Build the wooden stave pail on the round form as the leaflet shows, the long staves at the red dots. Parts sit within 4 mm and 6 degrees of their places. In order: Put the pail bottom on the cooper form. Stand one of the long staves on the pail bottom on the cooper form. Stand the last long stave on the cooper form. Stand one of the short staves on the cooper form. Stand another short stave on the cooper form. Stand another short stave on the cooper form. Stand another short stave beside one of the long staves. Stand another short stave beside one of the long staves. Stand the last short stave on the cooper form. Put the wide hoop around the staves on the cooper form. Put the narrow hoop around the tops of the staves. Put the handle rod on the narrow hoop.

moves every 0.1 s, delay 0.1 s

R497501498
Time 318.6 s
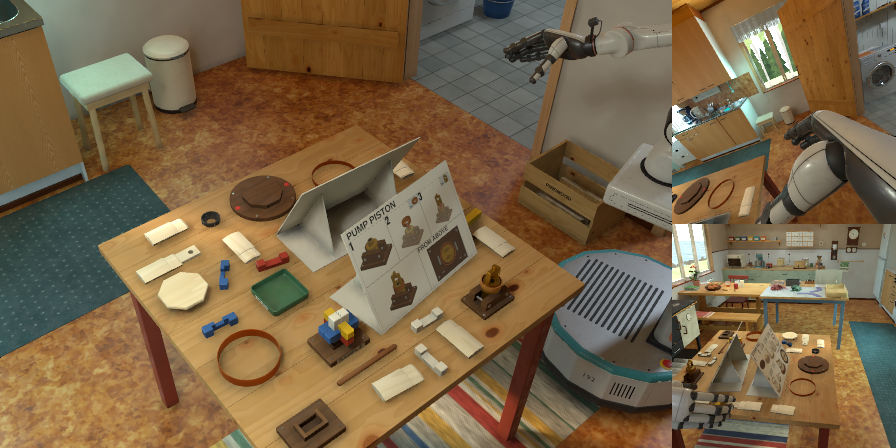C543 R645774735419554477471496596136t521485675i530648677m506649678r482650673l460647646e797720675

R497499498
R497492498e506494497
R498483498e506485497
R498477498e506481497
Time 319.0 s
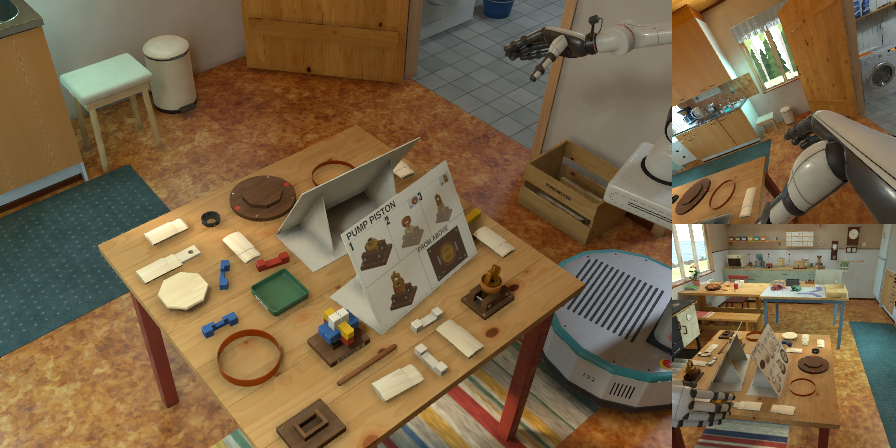C543 R645771735418553477471496596136t521485675i530648677m506649678r482650673l460647646e797719675

R497476498e506482497
R497478498e506483497
R497481498e506483497
R497484498e505483497
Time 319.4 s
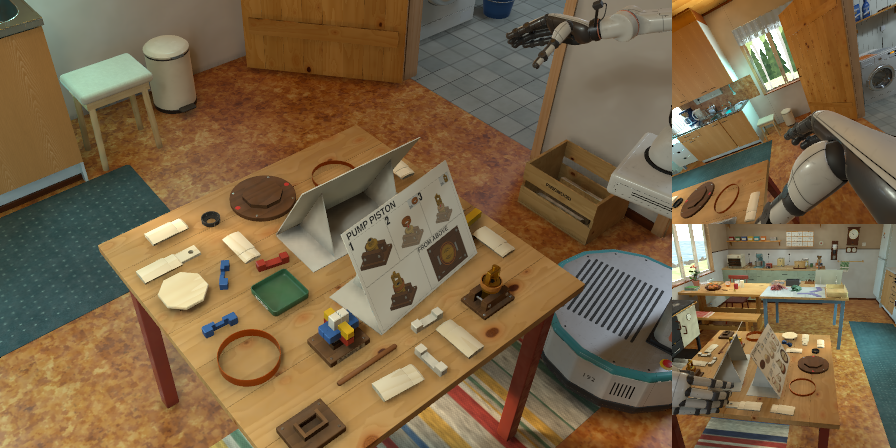C543 R645760735419553477471497596136t521485675i530648677m506649678r482650673l460647646e798709675

R497491498e504484498
hold
hold
hold
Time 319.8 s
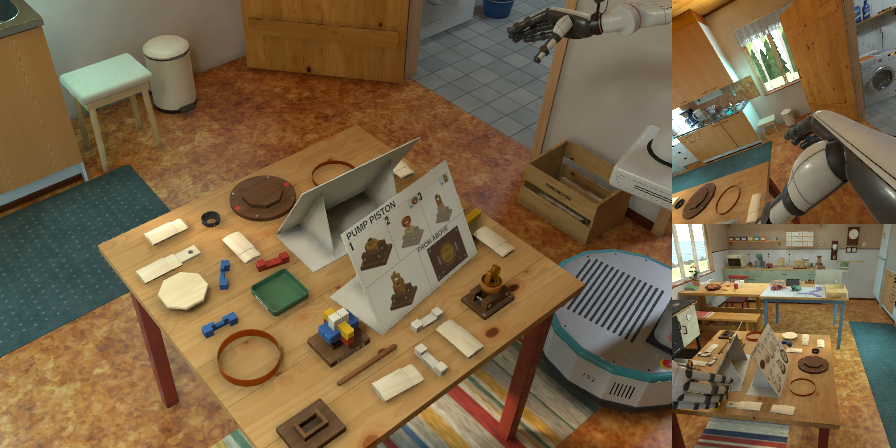C543 R645757735419554477471497596136t521485675i530648677m506649678r482650673l460647646e797702676

hold
hold
B501499501
B504497506
B509493513
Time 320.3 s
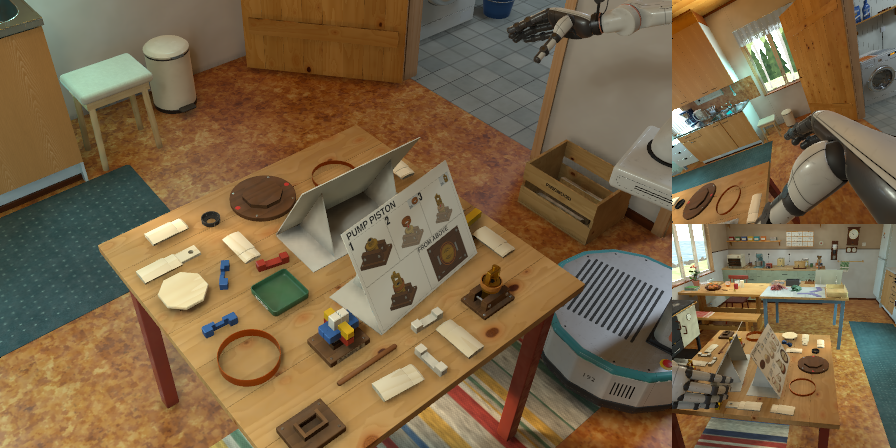C543 R645756735419553477471496596136t521485675i530648677m506649678r482650673l460647646e797702676

R497501499 B515489520
B521486527
B525482534
B530479541
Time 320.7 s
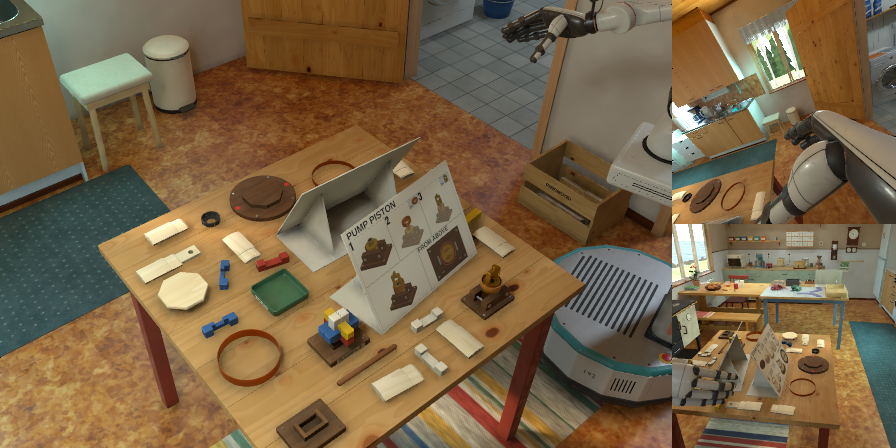C543 R640756735420553473465496594136t521484675i530648677m506649678r482650673l460647646e795702684

B535476547
B540473553
B544470558
B549468562
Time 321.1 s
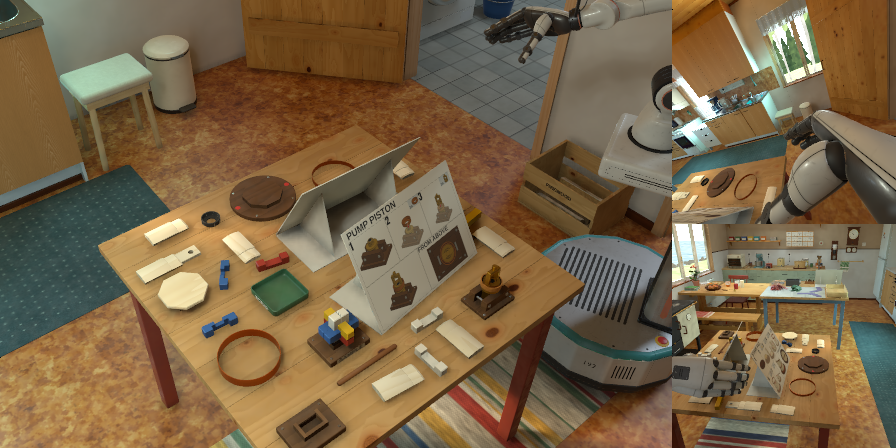C543 R628757733425553461452497588136t521484675i530648677m506649678r482650673l460647646e789702704

B552467569
B553466572
B554465573
B558462577
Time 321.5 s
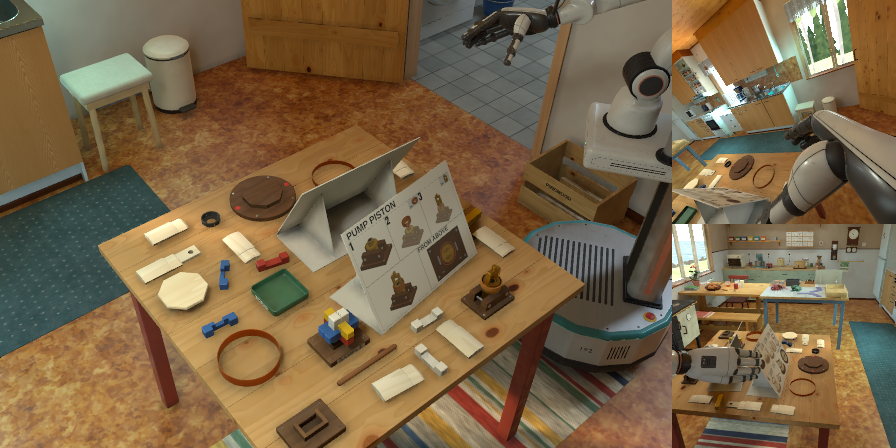C543 R615756727433553449438496578136t521484675i530649677m506649678r482650673l460647646e776703732

B559462578
B559462579
B560461580
B560461581
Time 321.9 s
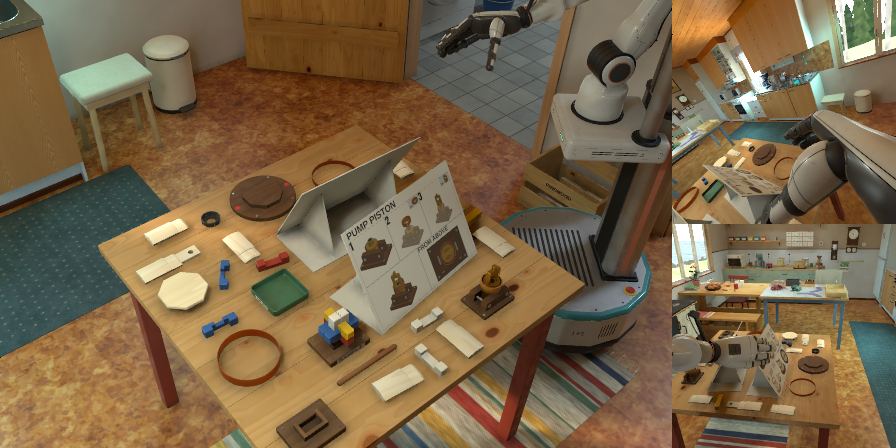C543 R595756715449553433419497559136t521484675i530649677m506649678r482650673l460647646e752702759

B559462579
B560464580
B558463575
B554464572
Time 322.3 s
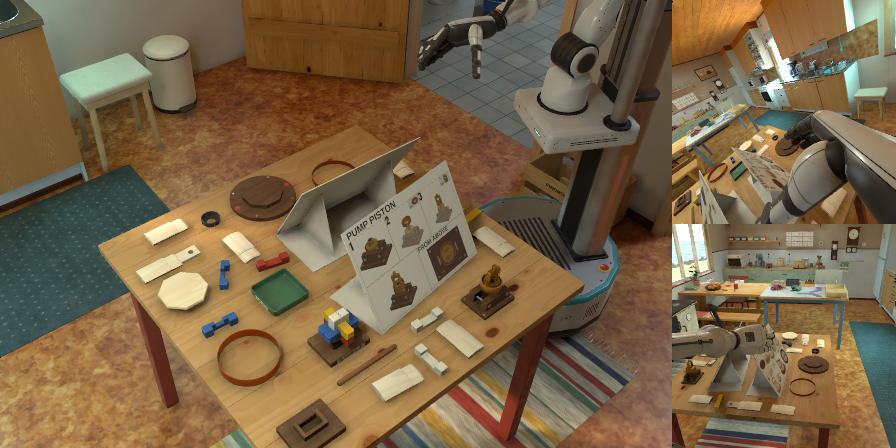C543 R581757700467553422407497538136t521484675i530649677m506649678r482650673l460647646e722702780

B552466569
B547468563
B545470561
B540472555
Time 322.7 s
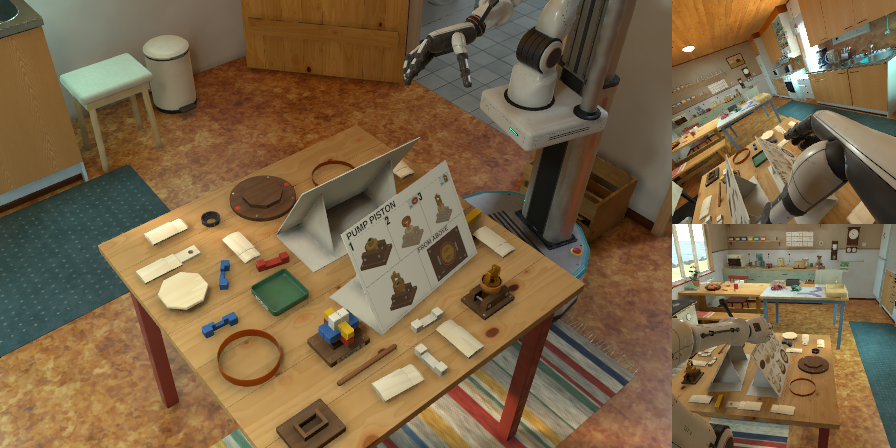C543 R572756684484553417401496517136t521484675i530649677m506649678r482650673l460647646e694702793

B537475550
B532478543
B528481538
B522484531
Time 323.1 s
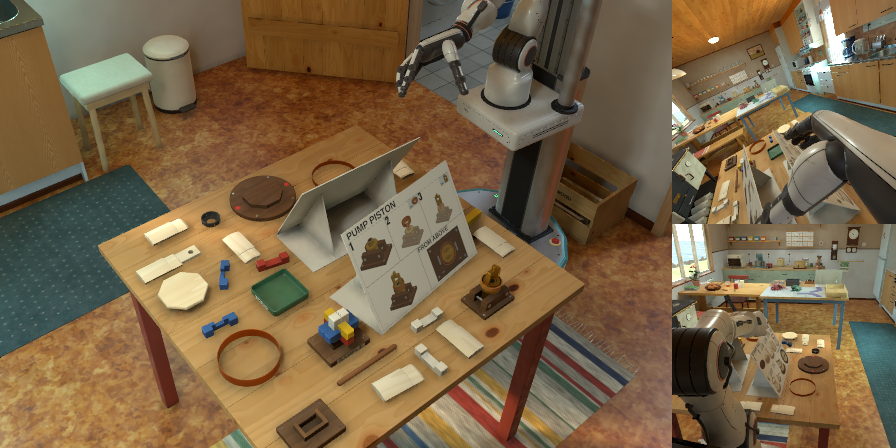C543 R568756671497553416400496501136t521484675i530649677m506649678r482650673l460647646e671702798

B517487524
B512491517
B507495509
hold
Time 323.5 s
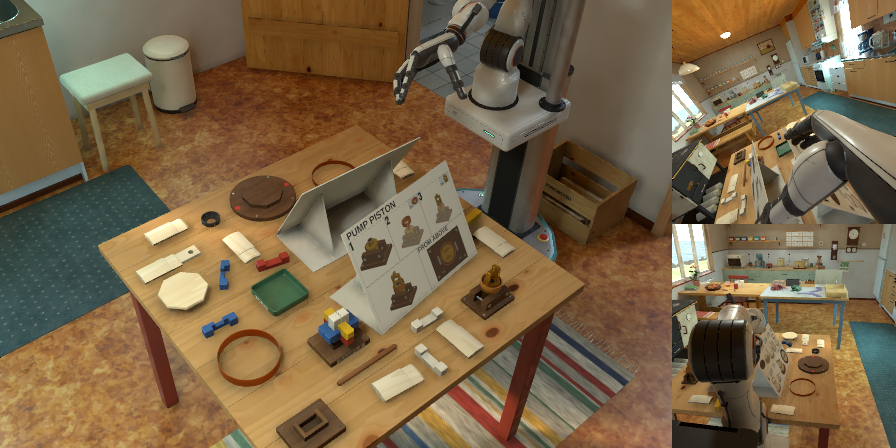C543 R567756665504553416400497493136t521484675i530649677m506649678r482650673l460647646e660702800

hold
hold
hold
hold
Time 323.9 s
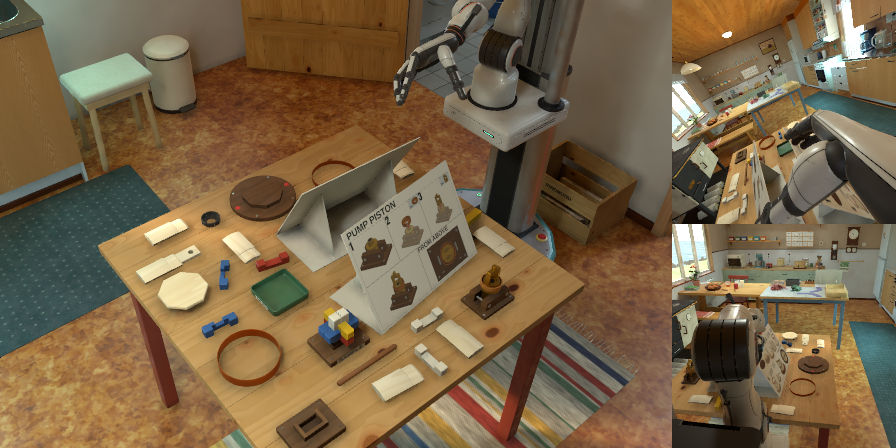C543 R567756664504553416400497493136t521484675i530649677m506649678r482650673l460647646e659702800

B499498502
B498493506
B497488512
B496482517
B495477522
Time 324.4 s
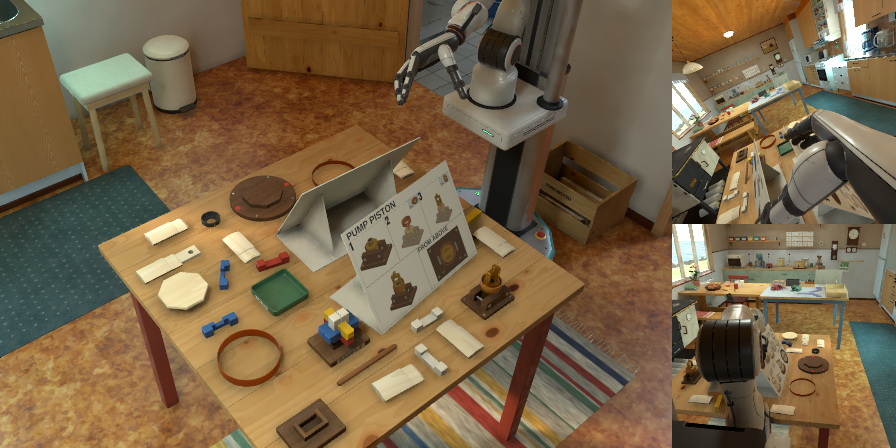C543 R568756665506553416400496491136t521484675i530649677m506649678r482650673l460647646e657702802

B493471527
B492466532
B491462536
B491458540
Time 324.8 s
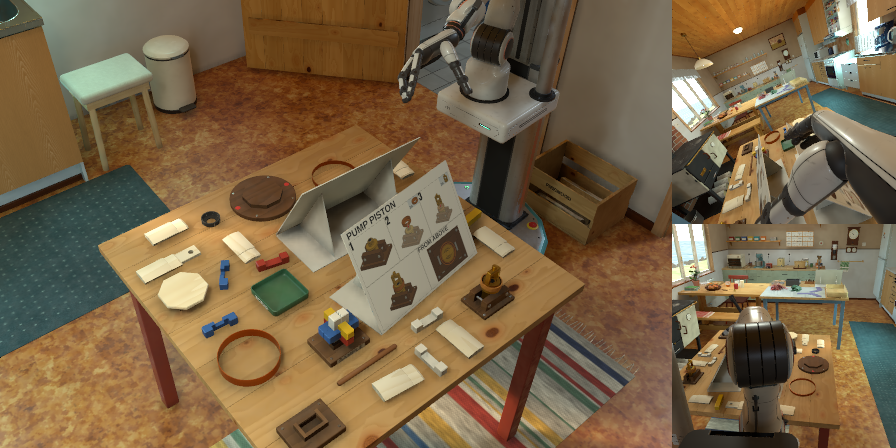C543 R572756671513553416402496483136t521484675i530649677m506649678r482650673l460647646e650702814

B490453544
B489448548
B488444553
B487441556
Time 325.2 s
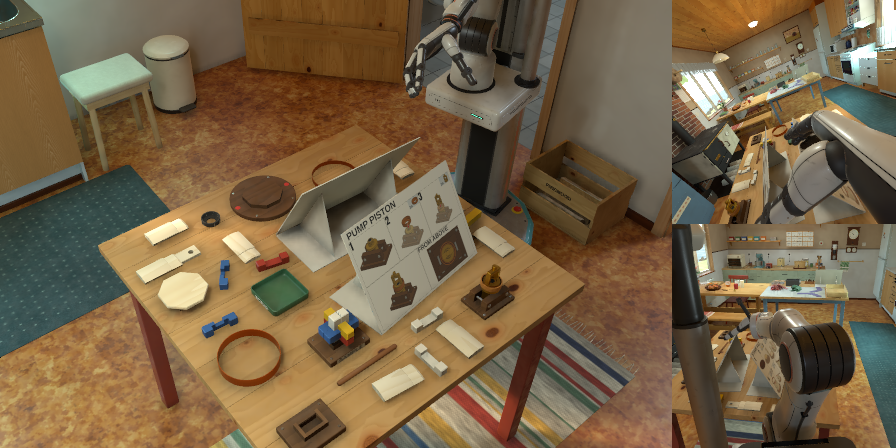C543 R578756680523553419405496470136t521484675i530649677m506649678r482650673l460647646e636702833

B487438559
B487436560
B487434562
B486431566
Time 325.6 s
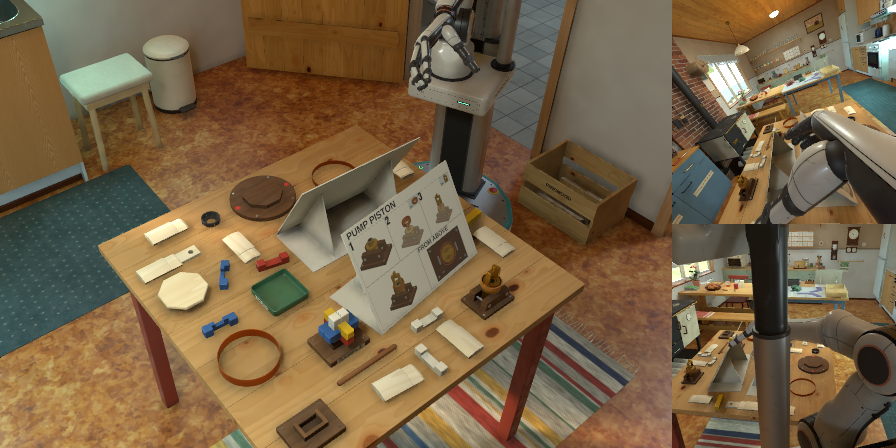C543 R582756692536553423410496456136t521484675i530649677m506649678r482650673l460647646e613702854

B486431565
B485429567
B485428568
B486427568
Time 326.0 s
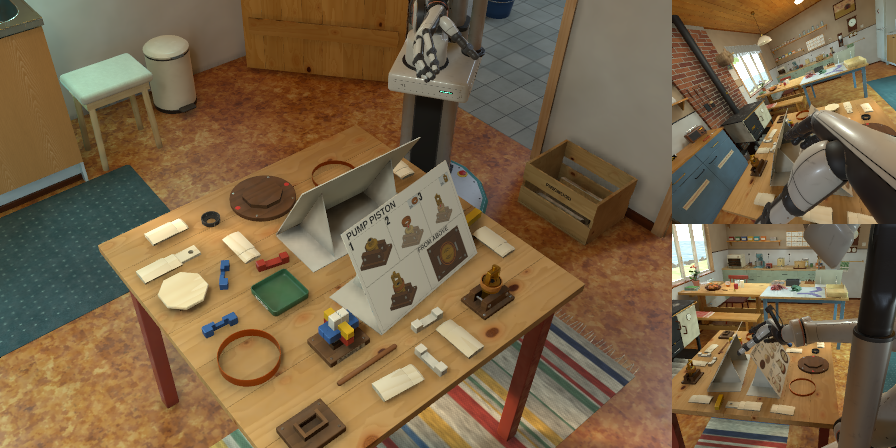C543 R587757710552554433422496437136t521484675i530649677m506649678r482650673l460647646e584703875

B486429566
B486431566
B486432565
B486433562
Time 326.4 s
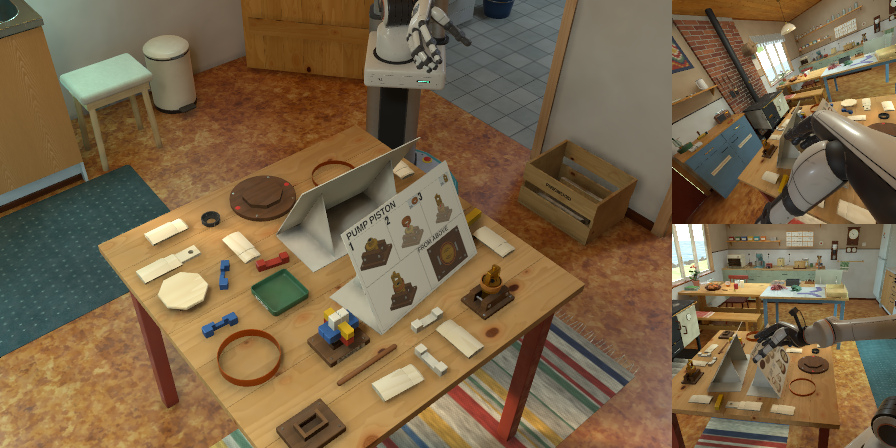C543 R587757727565554446437496422136t521484675i530649677m506649678r482650673l460647646e549703888

B487434561
B487436560
B488440557
B488443555
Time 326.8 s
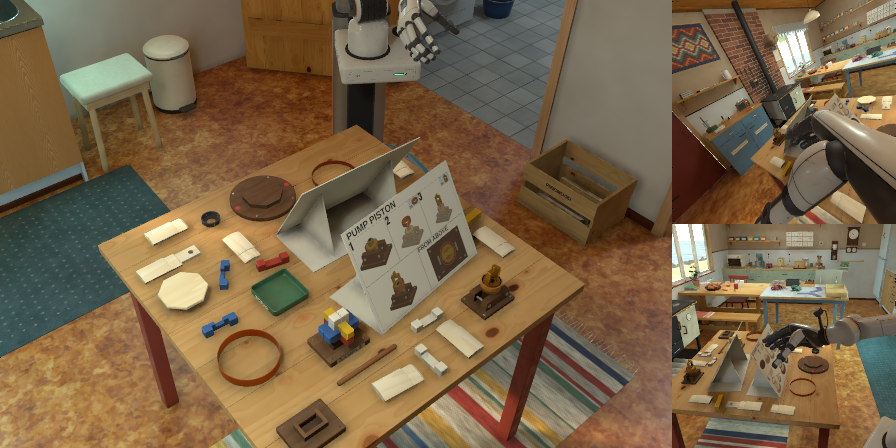C543 R583757742574553459453496412136t521484675i530649677m506649678r482650673l460647646e516703893

B488447550
B489451547
B490455542
B491459539
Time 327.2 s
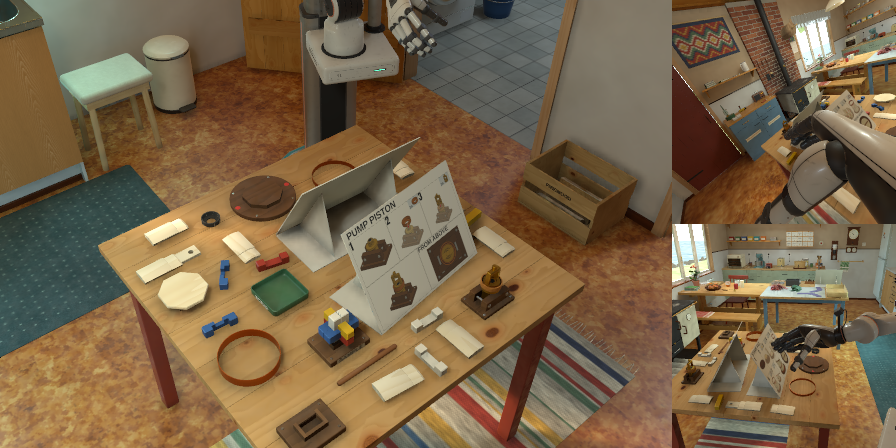C543 R579757754579553471467496406136t521484675i530649677m506649678r482650673l460647646e489703893

B492464534
B493469529
B494474524
B495480520
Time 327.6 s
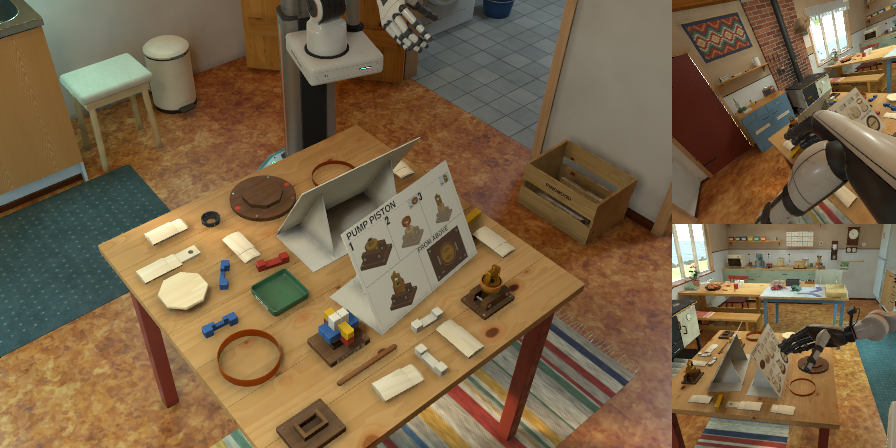C543 R574757762582554479478496403136t521484675i530649677m506649678r482650673l460647646e470703890

B496485515
B497491509
B499496503
hold
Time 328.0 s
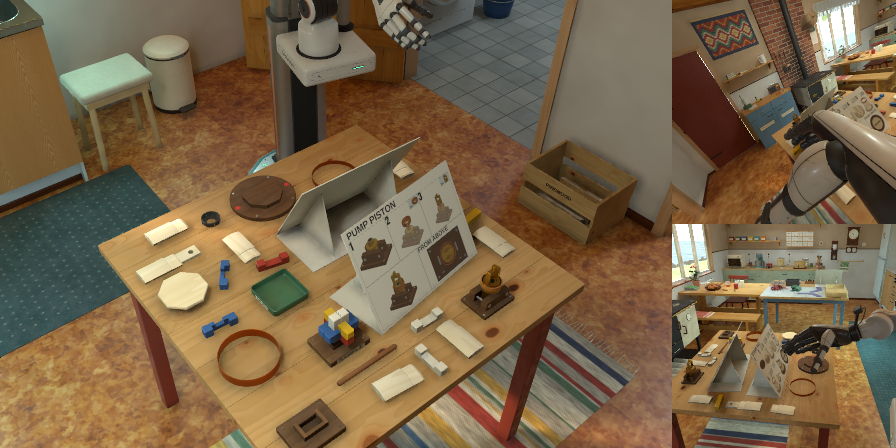C543 R572757765583553483482497402136t521484675i530649677m506649678r482650673l460647646e462703888

hold
hold
hold
B500499500
B502493502
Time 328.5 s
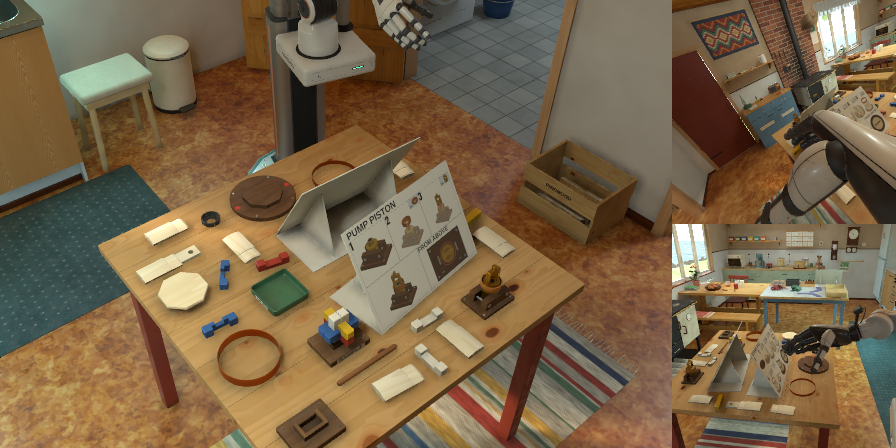C543 R573757765583554483483496402136t521484675i530649677m506649678r482650673l460647646e462703888

B504485504
B507477507
B509470509
B511463511
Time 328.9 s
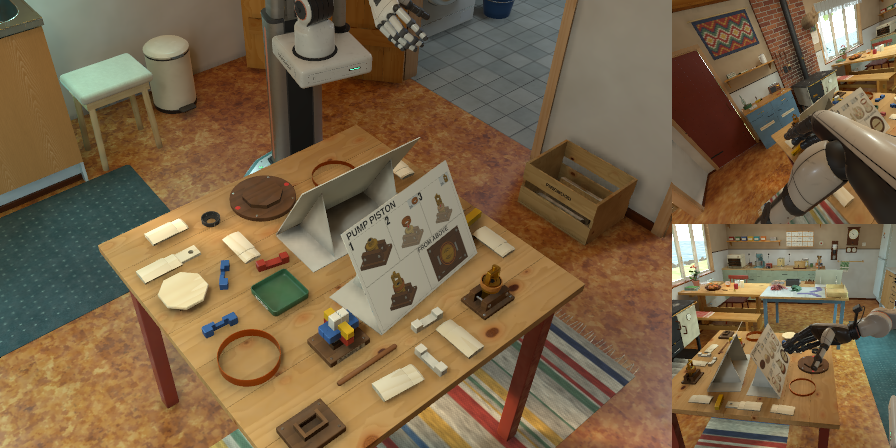C543 R569757762583554484484496401136t521484675i530649677m506649678r482650673l460647646e457703884

B513456513
B515451515
B516446516
B517442517
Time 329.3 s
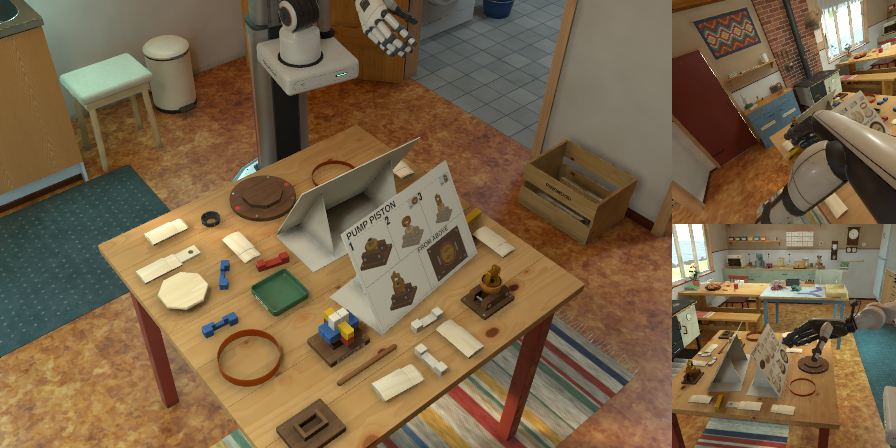C543 R558757753583554487487496401136t521484675i530649677m506649678r482650673l460647646e442703870

B519437518
B520435519
B520434520
B520433520
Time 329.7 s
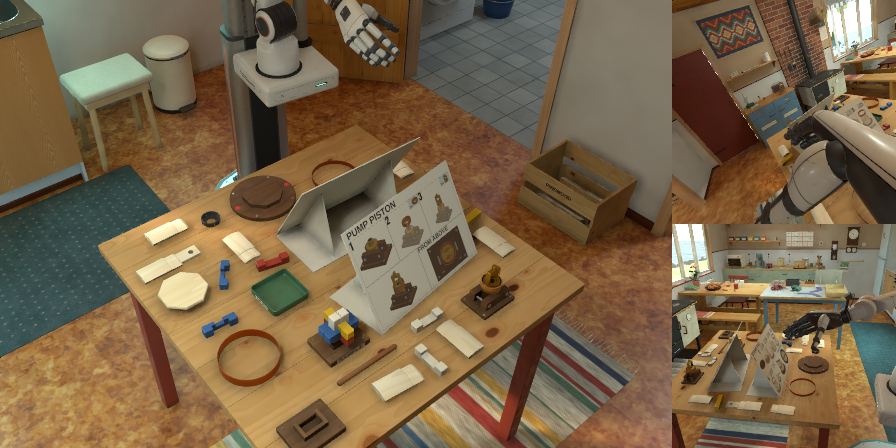C543 R544757739584554492493496400136t521484675i530649677m506649678r482650673l460647646e421703849

B520433520
B520436519
B519438518
B518440518
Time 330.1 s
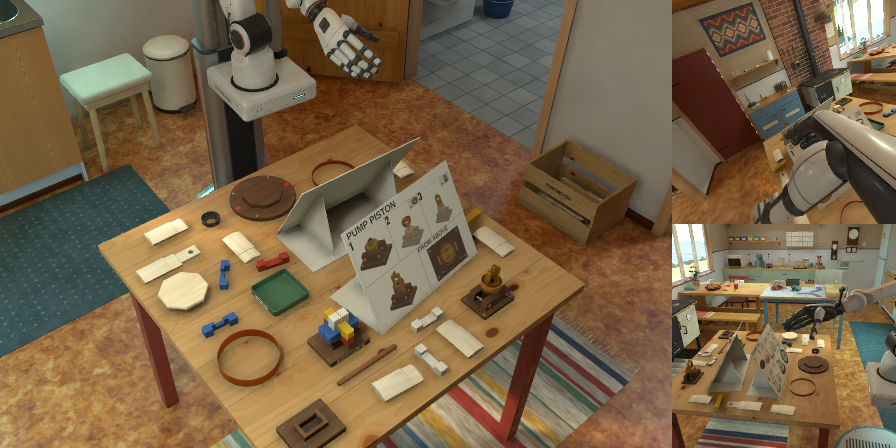C543 R529757722584554497499497400136t521484675i530649677m506649678r482650673l460647646e399703826

B515444516
B513448514
B512456512
B511464511
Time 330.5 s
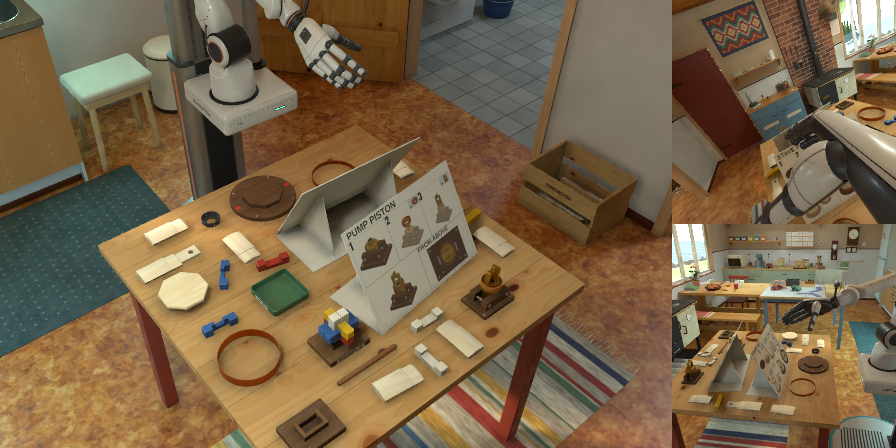C543 R517756710585553501504496400136t521484675i530649677m506649678r482650673l460647646e382704805

B510471509
B508478507
B505485505
B503493503
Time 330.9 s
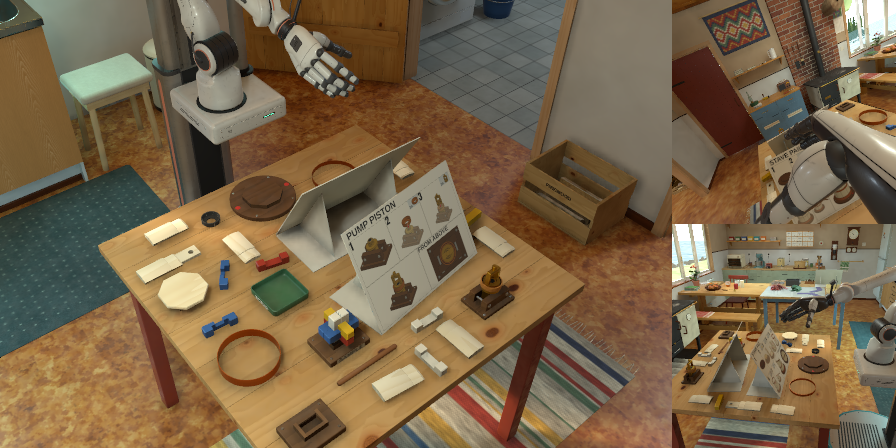C543 R511757700584554504507497400136t521484675i530649677m506649678r482650673l460647646e373703792

hold
hold
hold
hold
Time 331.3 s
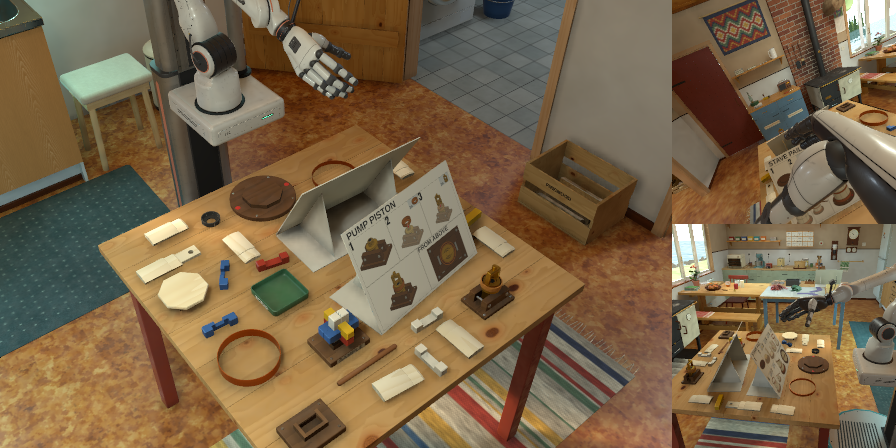C543 R510757699584554505508497400136t521484675i530649677m506649678r482650673l460647646e372703790

R497501497503502499500
R495503493506504498500
R491506488511507496500
R488509484515511494500
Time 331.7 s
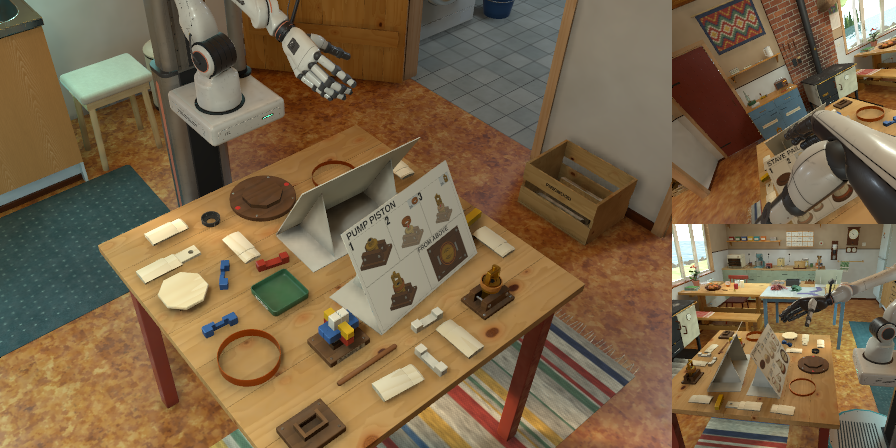C543 R509757697585552504504501400136t521484675i530649677m506649678r482650673l460647646e373703791

R484512480519514492500
R481514477522516490500
R480514475523516489500
R481513476522516489500
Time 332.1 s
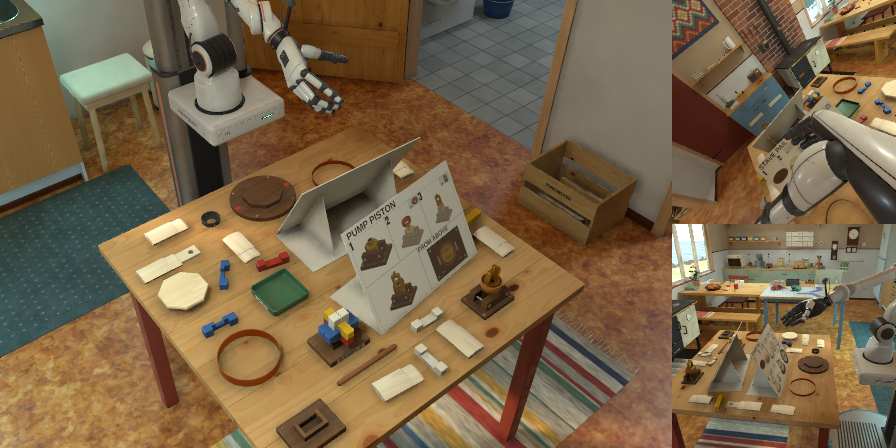C543 R503762689592540500487530405136t521484675i530649677m506649678r482650673l460647646e377702792

R480513476522517489500
R480514476521517489500
R480514475521518488500
R480513475521518487500
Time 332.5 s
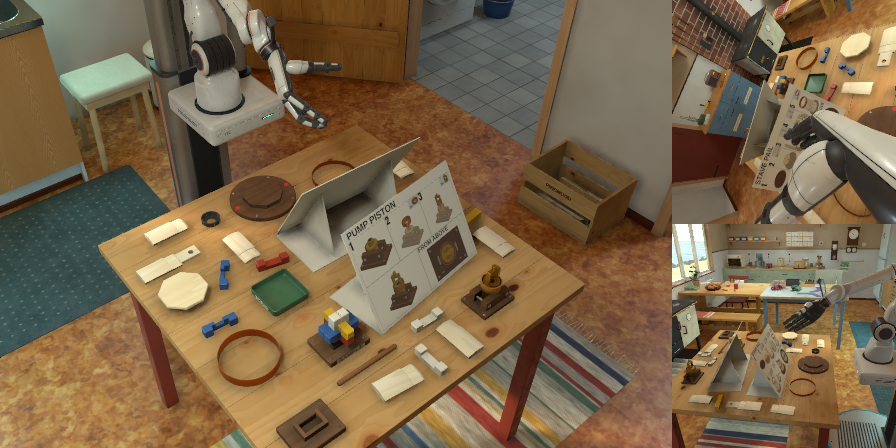C543 R495766679596524488475563427136t521484675i530649677m506649678r482650673l460647646e383700793

R479514475521518487500
R478515475521518487500
R478515475519518488500
R477517475519518488500
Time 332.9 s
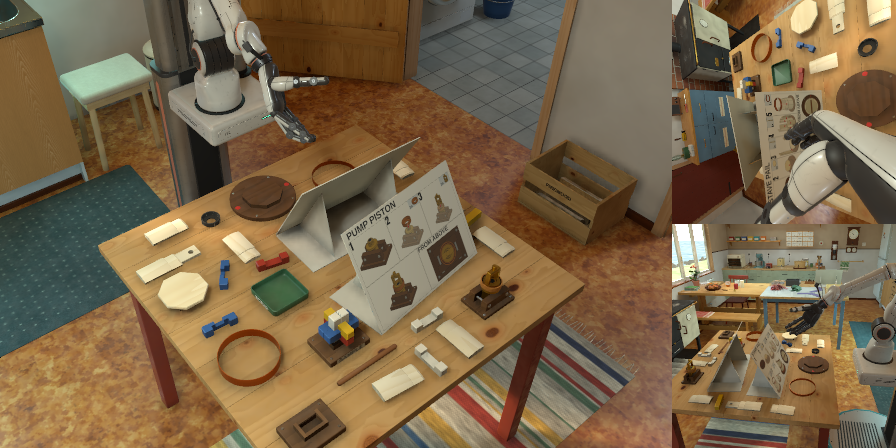C543 R486772667594511467475588459136t521484675i530649677m506649678r482650673l460647646e391698789

R475518474520519487500
R475519474520519487500
R474521473520519487500
R473522473519518487500
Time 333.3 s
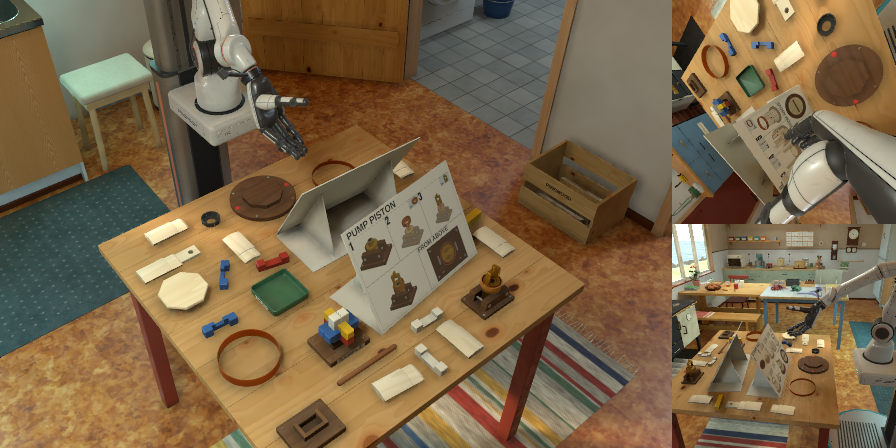C543 R475779654583507445488599494136t521484675i530649677m506649678r482650673l460647646e397696782

R472523473519518487500
R472524473519519487500
R472523472519519487500
R471523472519519486500
